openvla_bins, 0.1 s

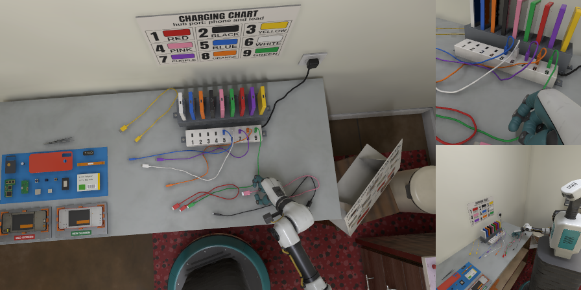R 134 169 1218, -48 20 86, -16 -98 14, 11, tips 18 29 106, 18 66 108, 6 43 74, -10 40 66, -21 39 59. Base. Camera 2091, -1 -17 -99

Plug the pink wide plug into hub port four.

125 129 134 128 126 119 30 128 128 128 128 128 128 128 128 128 128 128 128 128 128 128 128 128 128
